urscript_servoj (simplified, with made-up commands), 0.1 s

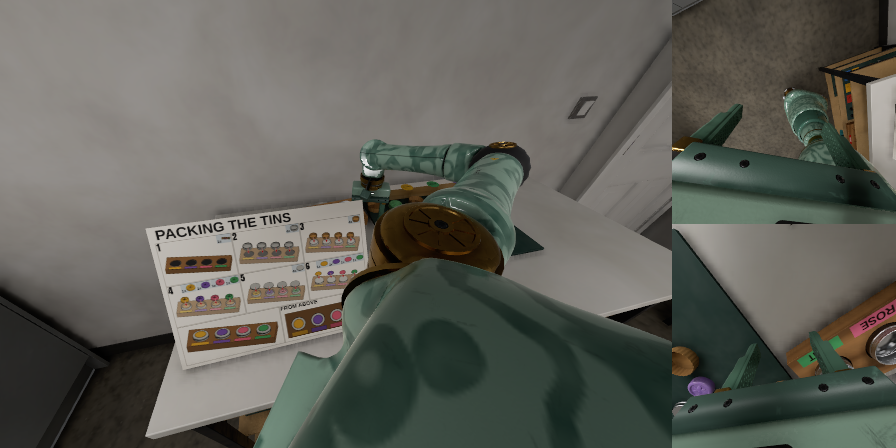R joints 97 117 -104 93 116 -92 -101, 192 -670 83, 1 0 -100, 97 26 1, 69. L joints 164 59 -137 119 158 -110 82, 360 310 329, 0 0 -100, 0 -100 0, 110. Torso joints 364. Base. Head -70 39. Camera 86 -81 532, 27 -73 -63, -94 -34 0
right: servoj([1.7017, 2.0348, -1.8136, 1.6267, 2.0295, -1.6072, -1.7557])
right: rq_move(96)
left: servoj([2.8553, 1.0348, -2.3927, 2.0735, 2.7658, -1.9190, 1.4232])
left: rq_move(0)
set_torso([0.364])
set_base([0.000, 0.000, 0.0000])
set_head([-1.2197, 0.6812])

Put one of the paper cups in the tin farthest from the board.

right: servoj([1.7427, 2.1680, -1.8364, 1.5795, 2.0195, -1.6264, -1.9211])
left: servoj([2.8457, 1.0358, -2.3929, 2.0763, 2.7548, -1.9098, 1.4205])
set_torso([0.368])
set_base([0.000, 0.000, 0.0003])
set_head([-1.2176, 0.6809])
